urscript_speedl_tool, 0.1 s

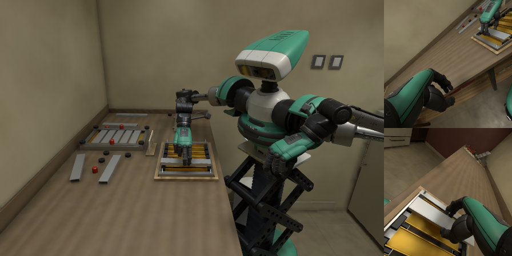R -9 518 909, 0 100 0, 2 0 -100, 32, tips 15 24 124, 24 70 125, 6 71 125, -10 43 56, -22 42 51. L 254 378 591, 1 100 1, 100 -1 5, 16, tips 15 -31 125, 23 -61 126, 7 -62 126, -10 -40 66, -21 -39 59. Base. Camera 573, 1 38 93, 100 -3 0

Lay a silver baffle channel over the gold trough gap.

speedl(in_tool([0.009, -0.002, 0.016, -0.05, 0.11, 0.00]), a=5) # right
rq_move(211) # right
set_thumb([0.000, 0.000, 0.000]) # right
set_index([0.000, 0.000, 0.000]) # right
set_middle([0.000, 0.000, 0.000]) # right
set_ring([0.000, 0.000, 0.000]) # right
set_little([0.000, 0.000, 0.000]) # right
speedl(in_tool([0.000, 0.000, 0.000, 0.00, 0.00, 0.00]), a=5) # left
rq_move(213) # left
set_thumb([0.000, 0.000, 0.000]) # left
set_index([0.000, 0.000, 0.000]) # left
set_middle([0.000, 0.000, 0.000]) # left
set_ring([0.000, 0.000, 0.000]) # left
set_little([0.000, 0.000, 0.000]) # left
set_base([0.000, 0.000, 0.00])
